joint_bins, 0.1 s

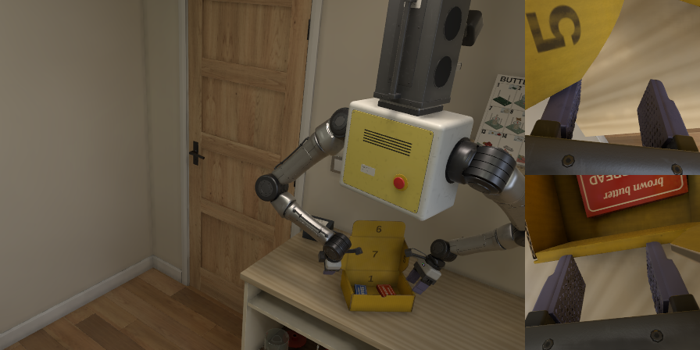R joints 53 14 -121 83 84 -39 -73, 272 2 80, -37 29 -88, 62 79 0, 56. L joints -25 42 -68 117 -37 -94 42, 46 249 125, 35 45 -82, -51 -64 -57, 52. Torso joints 761. Base. Camera -1137 -660 1076, 62 69 -38, 76 -65 6

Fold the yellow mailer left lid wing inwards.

128 128 128 128 128 128 128 153 128 123 127 127 126 126 126 141 128 128 128 128
